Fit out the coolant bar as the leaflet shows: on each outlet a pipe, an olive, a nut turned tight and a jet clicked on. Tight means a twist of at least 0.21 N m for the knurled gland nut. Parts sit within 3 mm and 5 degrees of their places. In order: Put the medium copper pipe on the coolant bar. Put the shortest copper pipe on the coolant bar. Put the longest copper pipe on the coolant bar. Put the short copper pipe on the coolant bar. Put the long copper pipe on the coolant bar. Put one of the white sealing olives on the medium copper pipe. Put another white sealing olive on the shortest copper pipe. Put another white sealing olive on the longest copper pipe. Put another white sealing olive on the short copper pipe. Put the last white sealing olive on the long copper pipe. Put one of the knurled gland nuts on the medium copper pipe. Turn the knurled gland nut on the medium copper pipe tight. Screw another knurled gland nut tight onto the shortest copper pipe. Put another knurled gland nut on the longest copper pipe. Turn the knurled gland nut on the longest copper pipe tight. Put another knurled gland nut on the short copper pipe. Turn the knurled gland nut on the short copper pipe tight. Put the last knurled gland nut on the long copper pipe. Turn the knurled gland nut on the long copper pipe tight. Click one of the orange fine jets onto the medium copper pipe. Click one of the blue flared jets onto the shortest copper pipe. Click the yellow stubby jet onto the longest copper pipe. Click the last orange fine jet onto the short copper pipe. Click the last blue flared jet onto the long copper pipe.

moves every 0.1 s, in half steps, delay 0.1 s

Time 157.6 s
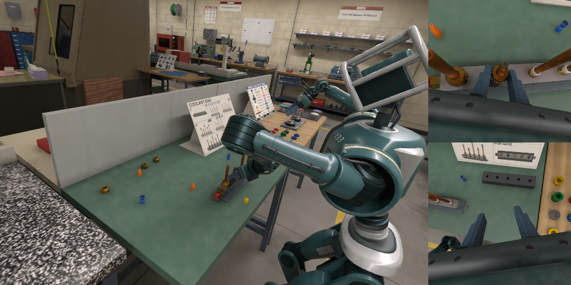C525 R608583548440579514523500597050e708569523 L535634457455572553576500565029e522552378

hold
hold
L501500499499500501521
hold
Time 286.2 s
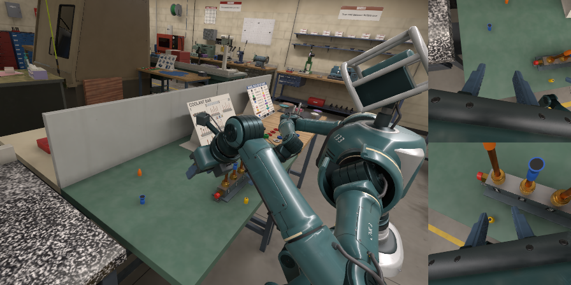C525 R548626440440580499497500600042e601584513 L498583380463579549580500560050e557578300

R513540473500468497500
R510538482500474497500
R506528489500484497500
hold
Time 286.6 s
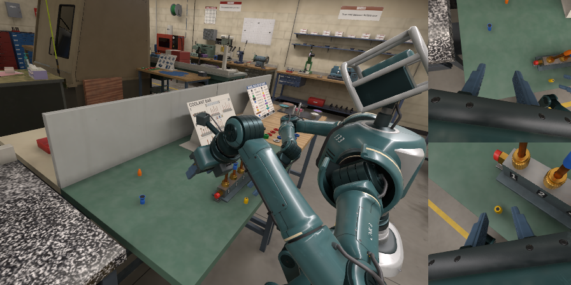C525 R550634435444581486475500597042e603587514 L498583380463579549580500560050e557578300

hold
hold
hold
R487518498
R476536495
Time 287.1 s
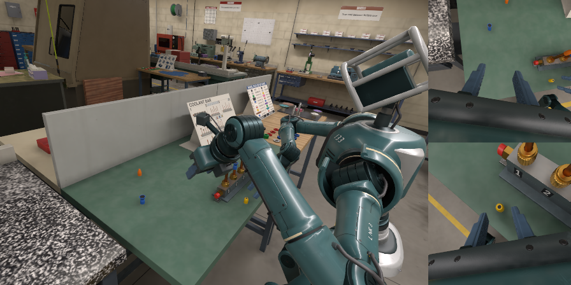C525 R551636434445582484472500596042e603588514 L498583380463579549580500560050e557578300

R473544493
R479538493
R489524497
hold
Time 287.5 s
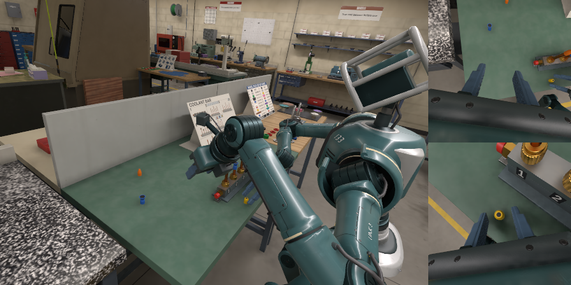C525 R546644433445582484472500596042e602593511 L498583380463579549580500560050e557578300

hold
hold
R500500500500500500460
R500500500500500500460
R500500500500500500460
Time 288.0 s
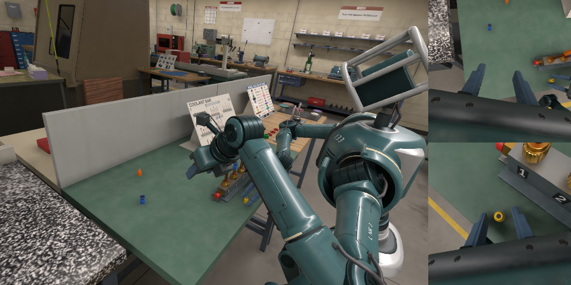C525 R546645432445582484472500596041e602593511 L498583380463579549580500560050e557578300

hold
hold
hold
R500484503
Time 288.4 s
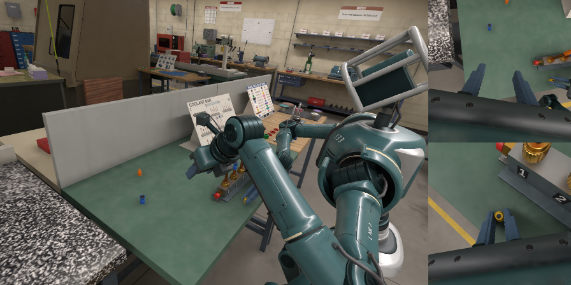C525 R546645432445582484472500596016e602593511 L498583380463579549580500560050e557578300

R500458506500502500500
R500434514500506500500e496456510
R503418525500514500500
R502408534500522500500
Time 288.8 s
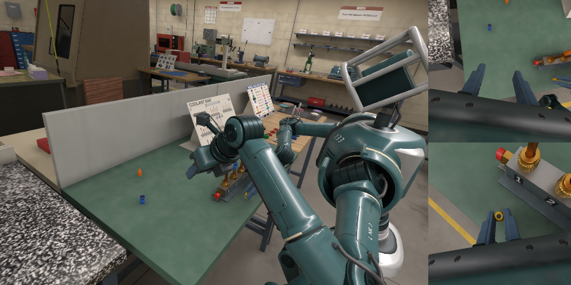C525 R546637434444582485474500597016e602589513 L498583380463579549580500560050e557578300

R502408540500526500500
R501410544501526499500
R502410548501528499500
R505414557500528500500e514444517 Le499500501
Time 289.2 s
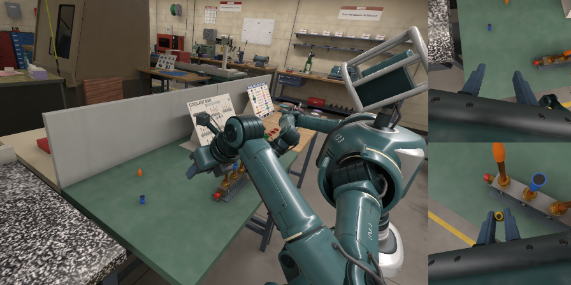C525 R546618442443582495491500600016e603578515 L498583380463579549580500560050e557578300

R506422564500528500500
R505434574500528500500
R506448584500526500500
R507466582500520500500
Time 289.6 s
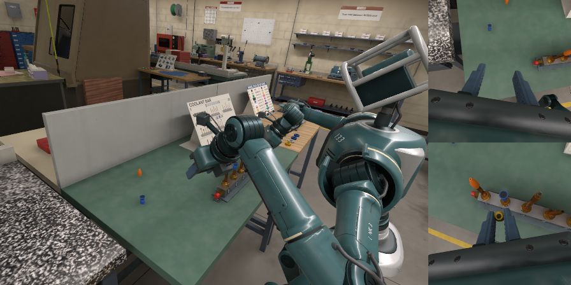C525 R547601455443582506512500599016e607568520 L498583380463579549580500560050e557578300

R508486571500516500500
R505498548503510500500
hold
hold
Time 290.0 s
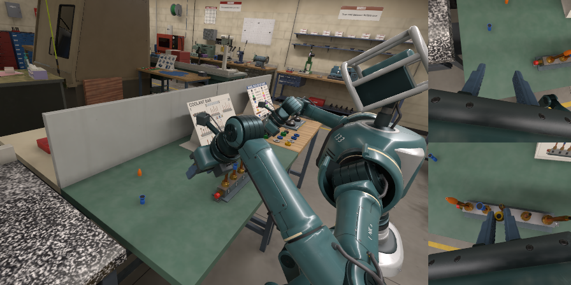C525 R548596470444582513523500597016e616567526 L498583380463579549580500560050e557579300

R500500500
hold
R500500500
R499500499
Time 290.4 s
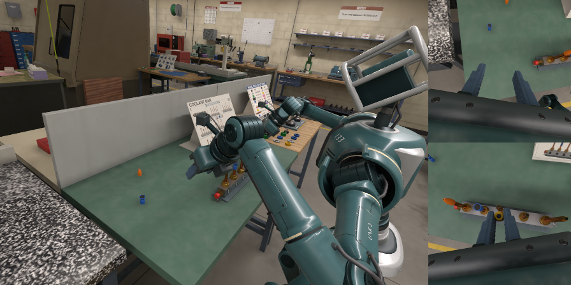C525 R548596470444582514524499597016e616567527 L498583380463579549580500560050e557578300

R487502501
R474506505
R472508505
R479508504
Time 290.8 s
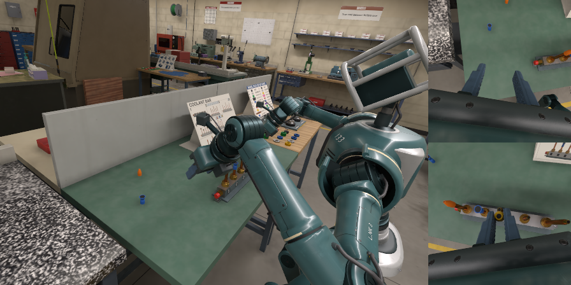C525 R546597471444582514524500597016e615567526 L498583380463579549580500560050e557578300

R489510503499500501500
R496512501
R500514500
R500514500
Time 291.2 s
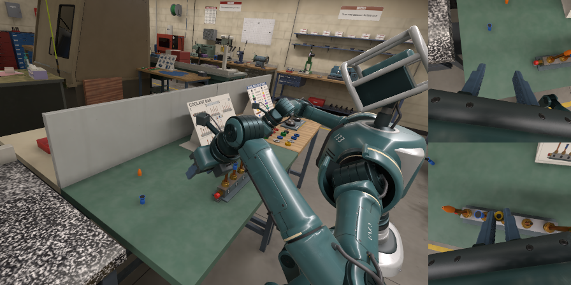C525 R543599471444582513524500597016e614569526 L498583380463579549580500560050e557578300

R500520500
R500524500
R500528500
R500530500
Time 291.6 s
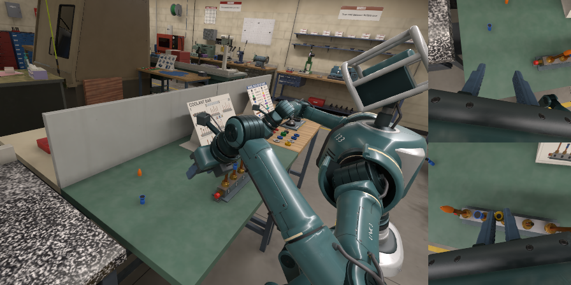C525 R543601471443581514524500597016e614570526 L498583379463579549580501560050e557578300

R503518500
R501508501
R499504501
hold
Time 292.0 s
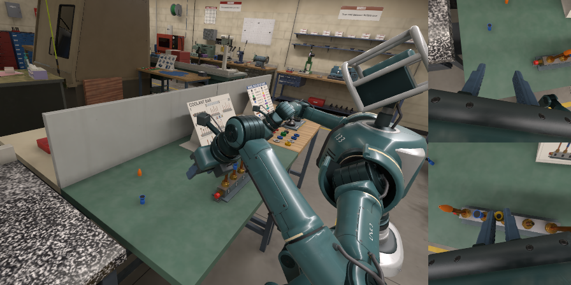C525 R543601471443581514524500597016e615570526 L498583379463579549580500560050e557579300

R500502500
hold
hold
R500502500500500500534 L500500500500500500490
hold
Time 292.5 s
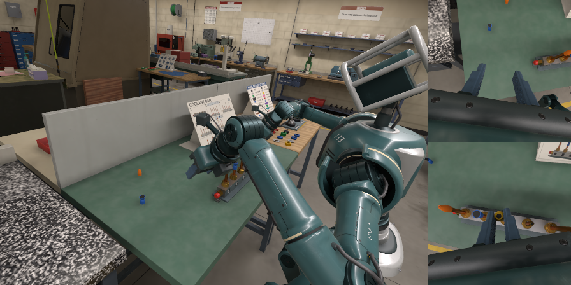C525 R543601471444582513524500597016e614570526 L498583380463579549580500560050e557578300

hold
hold
hold
hold
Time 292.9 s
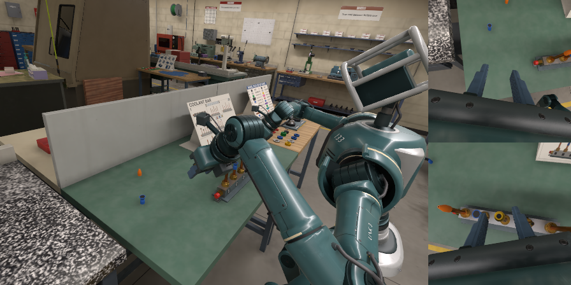C525 R543602471444582513524500597048e614570526 L498583380463579549580500560040e557579300

R510490499 L494506511
R531472498 L484520532500498500500
R552460511 L474532556501494501500
R567462538 L465540573501492501500
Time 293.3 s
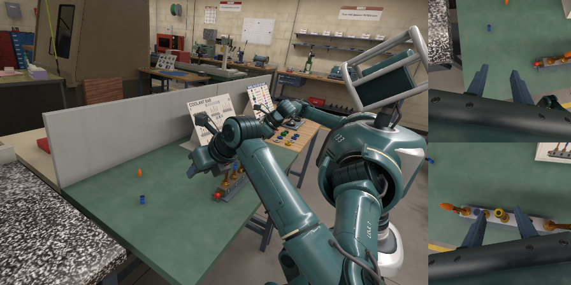C525 R546599471444582513524500597050e615569527 L496585382463579549580500560040e555577301

R573470563e590484544 L462546582503492503500
R570480580e610498547 L461548586503492503500
R567486586500500500500e621508541 L461548586503490503500
R568488587 L461548586503490503500
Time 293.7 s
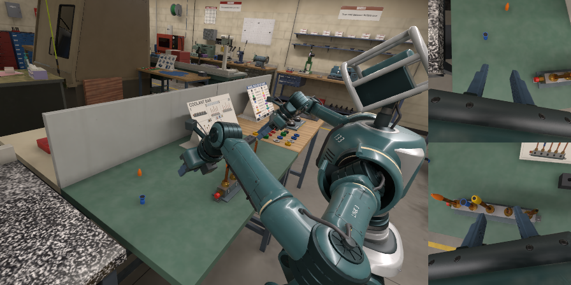C525 R560592483443581513524500597050e633566535 L488594399459578548576500565040e546568308

R567488586501500501500 L459548584504490504500
R565488584 L459548584504490504500
R564488586 L459548584504490504500
R565488587501500501500 L459548584503488503500e452478588
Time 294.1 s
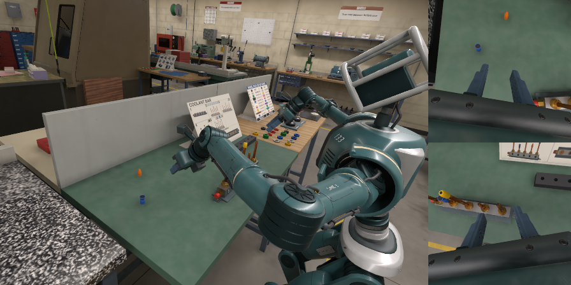C525 R574589501442581514523500597050e660569540 L480605416454576546571500570040e535560321

R565488587 L461546586503488503500e455486597
R567488586 L461546586504490504500e461496597
R564488586 L458548586504490504500
R564488586501500501500 L456548584504488504500
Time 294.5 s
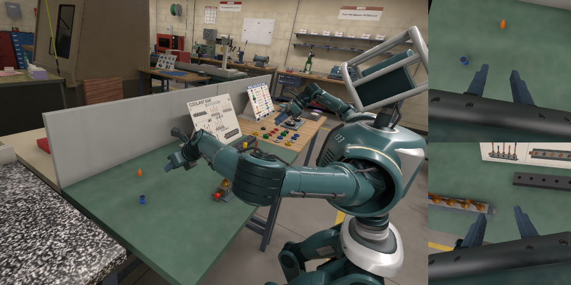C525 R588587520441580514523500597050e686570535 L472615434450574544566500575040e525557341

R565488587 L459546584503490503500
R567488586 L461546586503490503500
R560490579 L459546584503490503500
R547492563500500500500 L461546583501492504500e500538609
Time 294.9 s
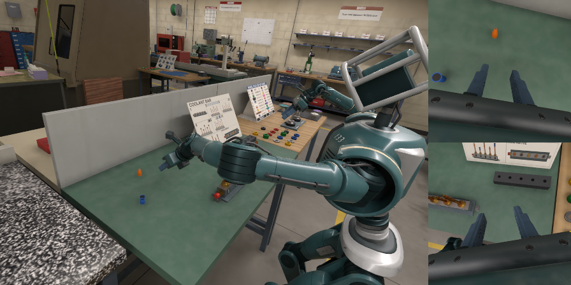C525 R602584538441579514523500597050e703570526 L463625452445573541560500580040e519562362

R533494543 L464542574501492504500e507538602
R517498520e509506494 L469536563503494503500e512536584
R504500507 L478524544503496503500
hold
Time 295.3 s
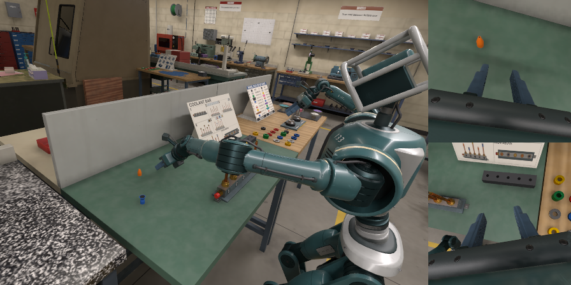C525 R609583548440579514523500597050e708570523 L455634468442571539556500583040e520570383

R499500499 L496500504
L499498499
hold
B501502500
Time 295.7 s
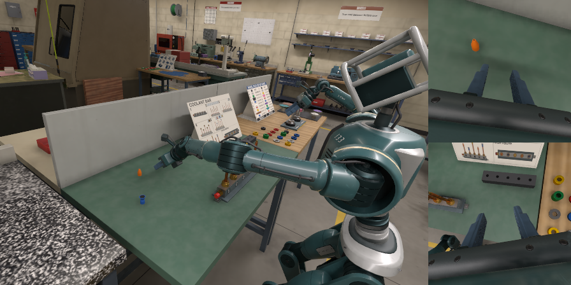C525 R609583548440579514523500597050e708570523 L454636470441571539555500583040e521572386

B505508500
B510516500
B515524500
B517528500
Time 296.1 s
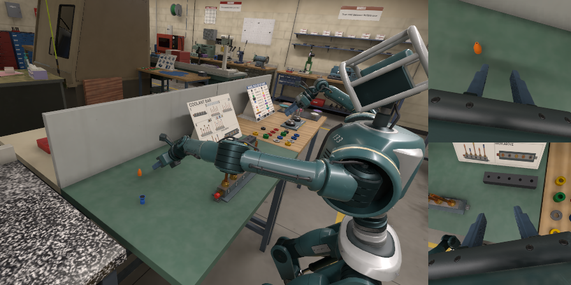C525 R606583547440579514523500597050e704570521 L451635469441570539555500583040e518572385

B517528500
B515525500
B511518500
B505509500
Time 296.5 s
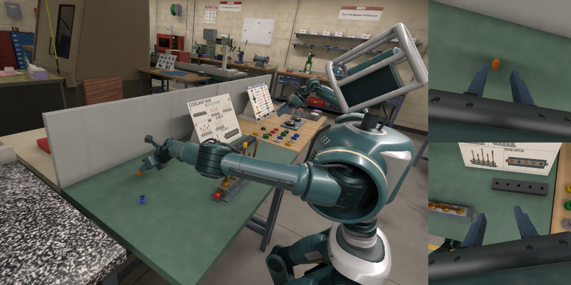C525 R593583541440579514523500597050e692570516 L438636463441571539555500583040e506572379

hold
hold
hold
hold
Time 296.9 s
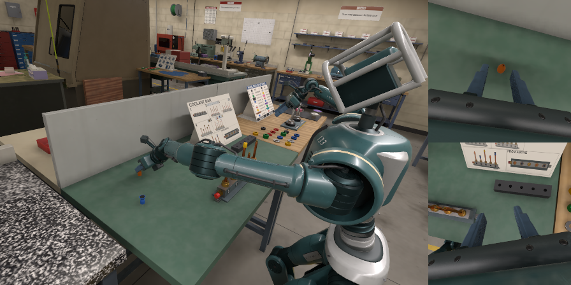C525 R591583540440579514523500597050e690570515 L436636462441570539555500583040e503572378

hold
hold
L494512508
L490524515
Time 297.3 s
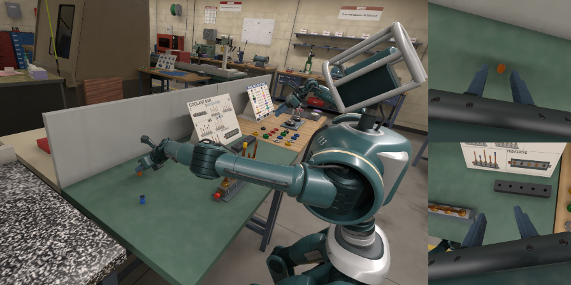C525 R591583540440579514523500597050e690570515 L436636462441570539555500583040e503572378

L487532518
L486532517
L487530513
L490526510
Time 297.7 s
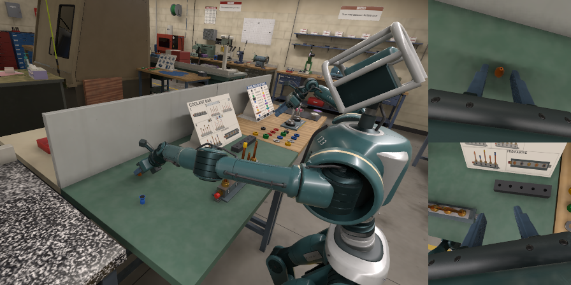C525 R591583540440579514523500597050e690570515 L433643465441571539555500583040e505578384

hold
L499504501
L500500500
hold
hold
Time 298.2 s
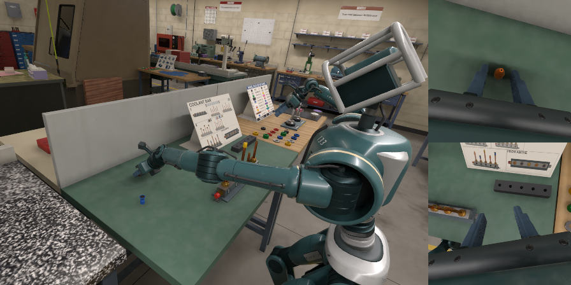C525 R591583540440579514523500597050e690570515 L432645466441570539555500583040e507581387

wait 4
L501500501499500499460
hold
hold
hold
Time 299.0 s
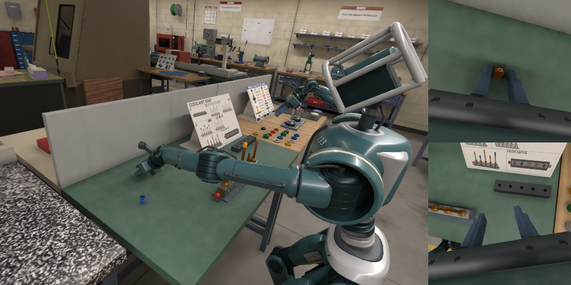C525 R591583540440579514523500597050e690570515 L433645466441571539555500583023e507581388

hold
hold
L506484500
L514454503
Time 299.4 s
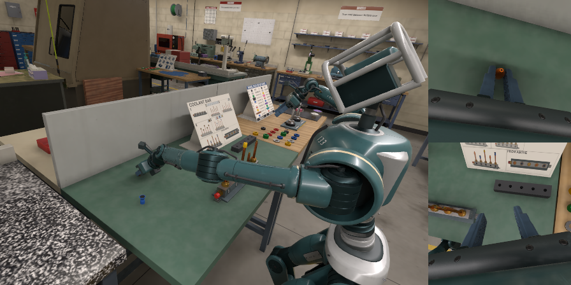C525 R591583540440579514523500597050e690570515 L433645466441571539555500583016e507581388

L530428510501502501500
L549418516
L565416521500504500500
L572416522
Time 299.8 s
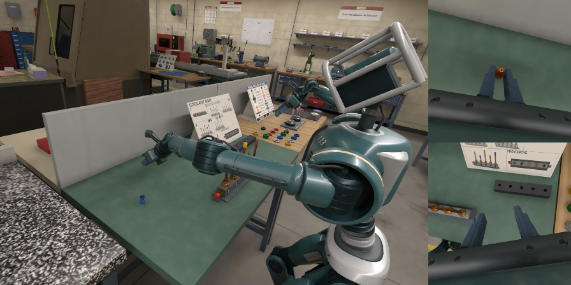C525 R591583540440579514523500597050e690570515 L440630469441570540556500583016e505571383

L573418524499504499500e504438490
L576420526e510438499
L580422525500504500500
L586428522500504500500
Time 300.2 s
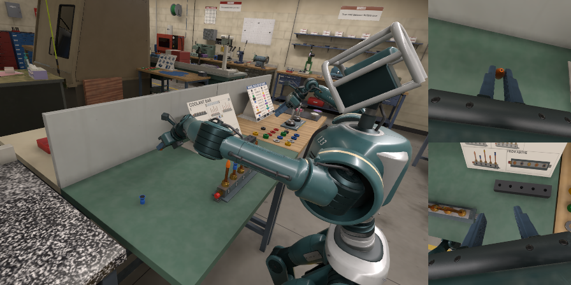C525 R591583540440579514523500597050e690570515 L456613474442571541558500581016e505558380

L589436520500504500500
L595444520500504497500
L600452517499504499500
L604462513500504500500e521456510
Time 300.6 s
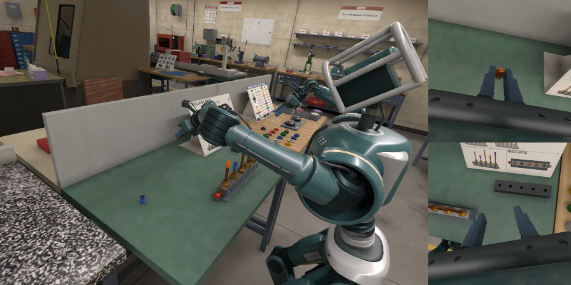C525 R591583540440579514523500597050e690570515 L475600478444571543561500580016e508548380

L609472511500506500500
L610482507
L612490506500504500500
L612496506500504500500
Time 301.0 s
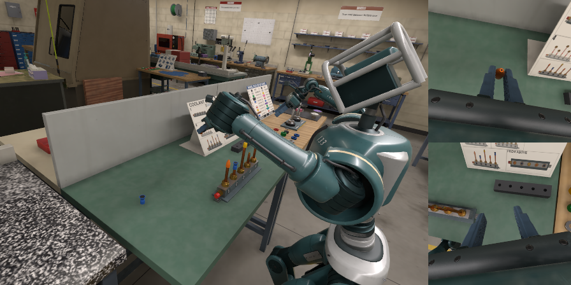C525 R591583540440579514523500597050e690570515 L498594480445571545563500578016e512540383

L613500504499504499500
L613502504499504499500e531478537
L612502503500504500500e536478540
L612502503500504500500e539480543
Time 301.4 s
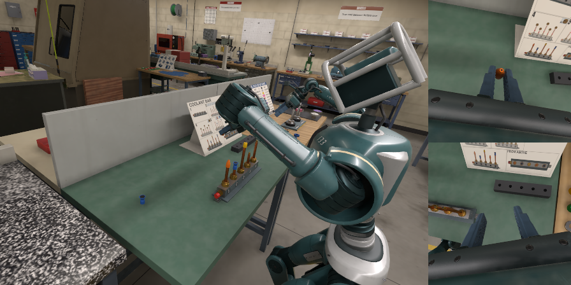C525 R591583540440579514523500597050e690570515 L522594481446571546565500576016e518536390

L612508503500504500500e542488549
L610518504500504500500e545494554
L602536504500504500500e545504557
L590554504500504500500e543516559
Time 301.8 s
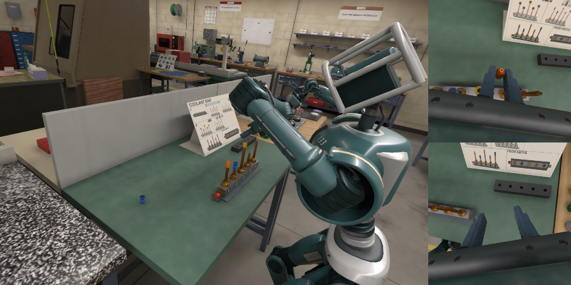C525 R591583540440579514523500597050e690570515 L546597482447570548567500574016e526533400

L569568502e535526553
L540568501500502497500e521528538
L517550500500502497500
L503524500500502500500
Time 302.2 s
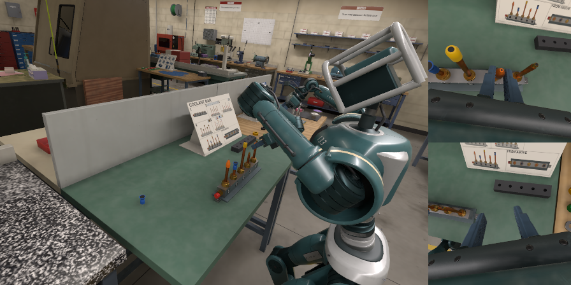C525 R591583540440579514523500597050e690570515 L558610482449571548569500573016e534537411

L500506500
hold
hold
L490504507
L480508514
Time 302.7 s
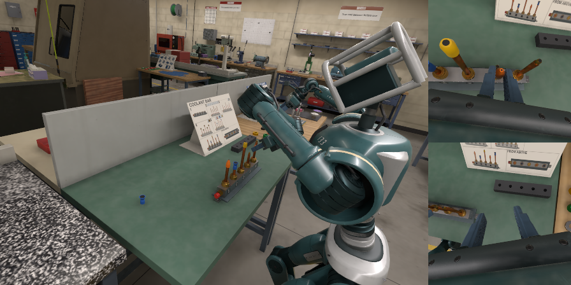C525 R591583540440579514523500597050e690570515 L558612482449571549569500572016e534539413

L479510515
L484508510
L491510506
L497512503
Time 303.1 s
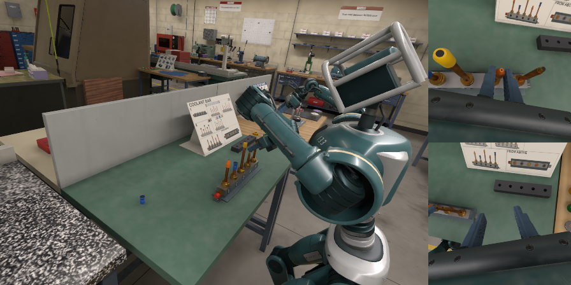C525 R591583540440579514523500597050e690570515 L555613485449571549569500572016e533541412

L500514500
L500516500
L500520500
L501524499
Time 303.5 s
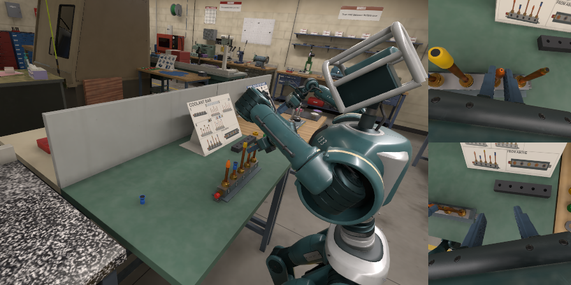C525 R591583539440579514523500597050e690570515 L554615485448570549569500572016e533542413

L501530499
L500528500
L501518499
L501508499
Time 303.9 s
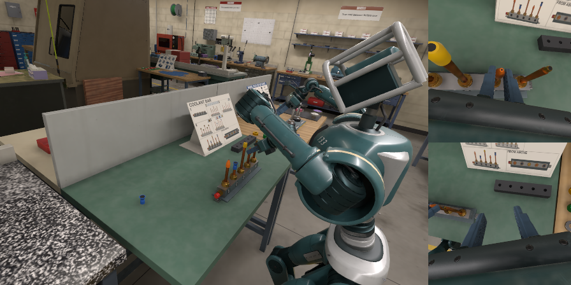C525 R591583539440579514523500597050e690570514 L554617486447569550569500572016e533543414

L501504499
L500502500
hold
hold
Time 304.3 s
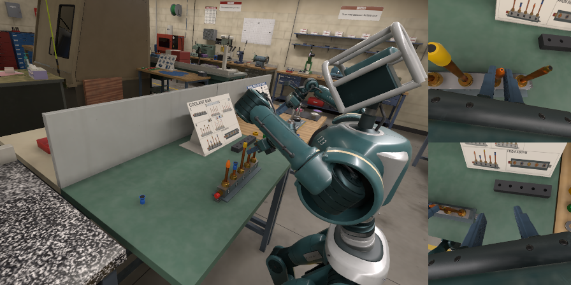C525 R591583540440579514523500597050e690570515 L554617485448570549569500572016e533543414

hold
L501502499499500499524
hold
hold
hold
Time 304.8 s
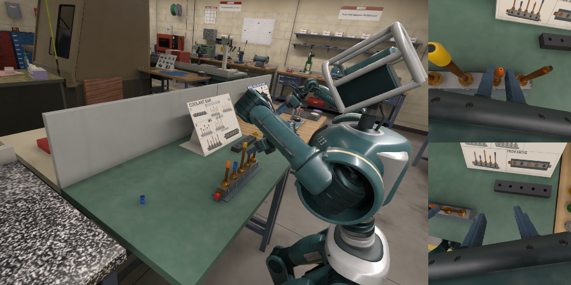C525 R591583540440579514523500597050e690570515 L554617485449571549569500572025e533543414

hold
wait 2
L500498500
hold
L500498500
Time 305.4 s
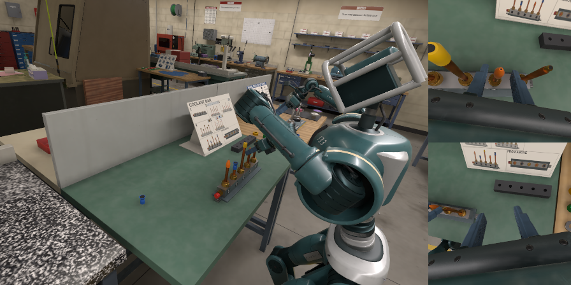C525 R591583540440579514523500597050e690570515 L554617485449571549569500572040e532543413

hold
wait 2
L500500500500500500503
hold
L503484497
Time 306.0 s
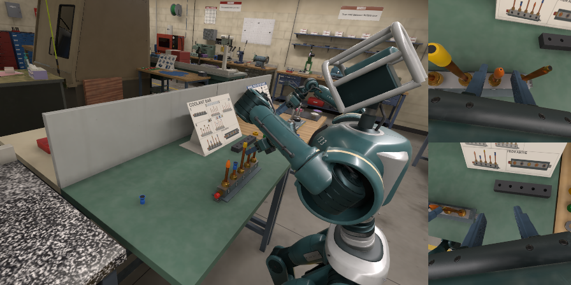C525 R591583540440579514523500597050e690570515 L554617485449571549569500572043e532543413

L509456492
L513426487500498500500e506456477
L511406486500492500500
L497402483500488500500
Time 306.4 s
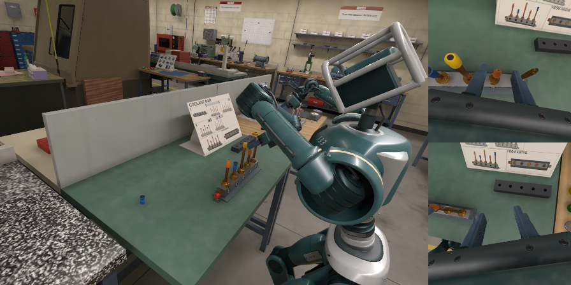C525 R591583540440579514523500597050e690570515 L556606483448571548568500573043e533538411

L471412476499484499500
L441442465499482499500
L420482455499482499500
L409514449499482499500
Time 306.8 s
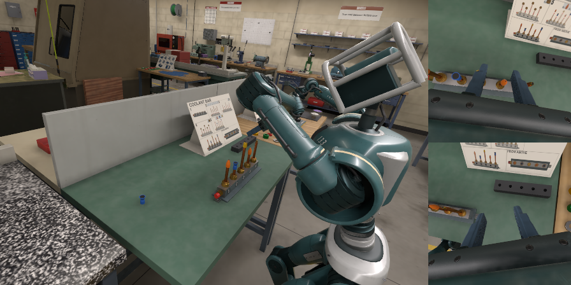C525 R591583540440579514523500597050e690570515 L548590477444572541559500581043e531530403

L406530446499480499500e454508447
L406534446499478499500
L409538446499478499500
L409540446499478499500
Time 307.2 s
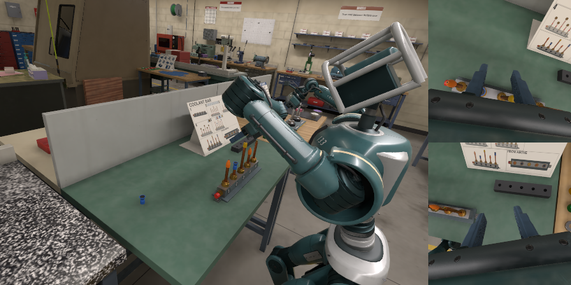C525 R591583540440579514523500597050e690570515 L529596466439573532547500588043e521532391

L409540446499478499500
L410538448499480499500e468520450
L412540447499478499500e471518450
L412540447500478497500e474524453
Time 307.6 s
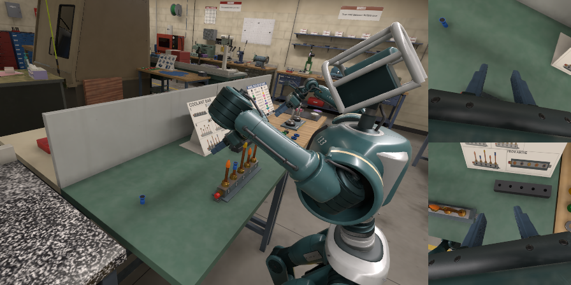C525 R591583540440579514523500597050e690570515 L509604454436574522533500594043e513537380

L410540448500478497500e474526453
L409538446499478499500
L412538447499478499500
L412538447499480499500
